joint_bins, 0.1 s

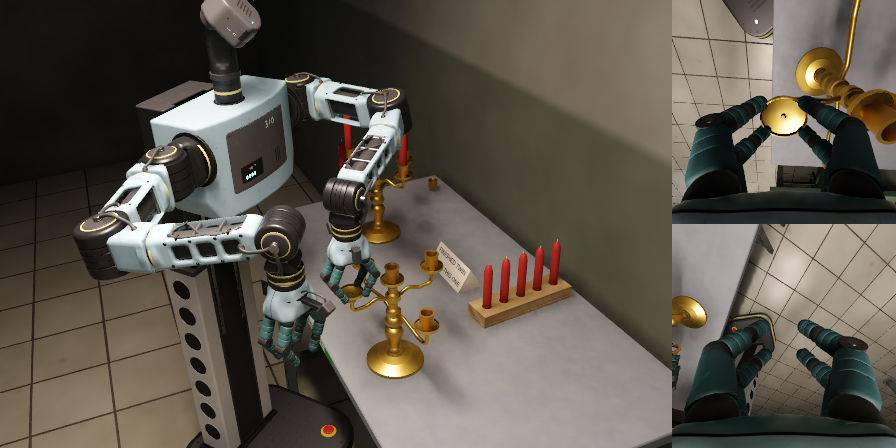R joints 93 72 -84 95 92 -98 120, 473 -399 1089, 0 0 -100, -13 -99 0, 28, tips 19 -22 131, 19 22 131, -19 22 131, -19 -23 131. L joints 94 -3 -102 83 96 -79 -40, 399 -102 993, 0 0 -100, 57 82 0, 31, tips 19 22 131, 19 -25 131, -19 -23 131, -19 24 131. Torso joints 769. Base. Camera 1039 -1097 1828, -48 72 -50, 85 52 -7

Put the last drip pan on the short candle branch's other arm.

128 128 128 128 128 128 128 64 128 128 128 128 128 128 128 128 128 128 128 128 128 128 128 128 128 128 128 36 128 128 127 128 128 128 128 129 128 128 128 128 128 128 128 128
